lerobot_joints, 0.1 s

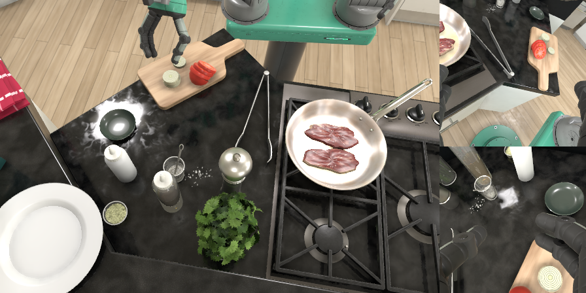R joints 42 -3 -12 30 65 15 43, 540 -435 1144, 67 -13 -73, -39 -90 -20, 51, tips 0 -36 145, 12 32 147, -12 32 147. L joints -1 -9 21 31 3 17 61, 385 39 1229, 37 -70 -61, -69 -65 32, 126, tips 0 75 145, 12 -74 147, -12 -74 147. Camera 1065 -289 1756, -42 0 -91, -4 100 2
{"right_j1.pos": 41.5, "right_j2.pos": -2.9, "right_j3.pos": -12.3, "right_j4.pos": 29.6, "right_j5.pos": 65.1, "right_j6.pos": 15.3, "right_j7.pos": 43.3, "right_grip.pos": 40, "right_thumb_x.pos": 0.0, "right_thumb_y.pos": -36.3, "right_thumb_z.pos": 145.4, "right_index_x.pos": 11.5, "right_index_y.pos": 31.6, "right_index_z.pos": 146.6, "right_middle_x.pos": -11.5, "right_middle_y.pos": 31.6, "right_middle_z.pos": 146.6, "left_j1.pos": -1.4, "left_j2.pos": -8.8, "left_j3.pos": 21.0, "left_j4.pos": 31.1, "left_j5.pos": 2.6, "left_j6.pos": 17.0, "left_j7.pos": 60.9, "left_grip.pos": 100, "left_thumb_x.pos": 0.0, "left_thumb_y.pos": 75.2, "left_thumb_z.pos": 145.4, "left_index_x.pos": 11.5, "left_index_y.pos": -74.1, "left_index_z.pos": 146.5, "left_middle_x.pos": -11.5, "left_middle_y.pos": -74.1, "left_middle_z.pos": 146.5}

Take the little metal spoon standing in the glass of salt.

{"right_j1.pos": 42.1, "right_j2.pos": -2.1, "right_j3.pos": -20.7, "right_j4.pos": 26.8, "right_j5.pos": 69.0, "right_j6.pos": 17.9, "right_j7.pos": 66.4, "right_grip.pos": 36, "right_thumb_x.pos": 0.0, "right_thumb_y.pos": -35.3, "right_thumb_z.pos": 145.4, "right_index_x.pos": 11.5, "right_index_y.pos": 31.6, "right_index_z.pos": 145.6, "right_middle_x.pos": -11.5, "right_middle_y.pos": 31.6, "right_middle_z.pos": 145.6, "left_j1.pos": -1.2, "left_j2.pos": -8.8, "left_j3.pos": 21.2, "left_j4.pos": 31.1, "left_j5.pos": 2.5, "left_j6.pos": 17.0, "left_j7.pos": 60.8, "left_grip.pos": 100, "left_thumb_x.pos": 0.0, "left_thumb_y.pos": 75.2, "left_thumb_z.pos": 145.4, "left_index_x.pos": 11.5, "left_index_y.pos": -74.1, "left_index_z.pos": 146.5, "left_middle_x.pos": -11.5, "left_middle_y.pos": -74.1, "left_middle_z.pos": 146.5}
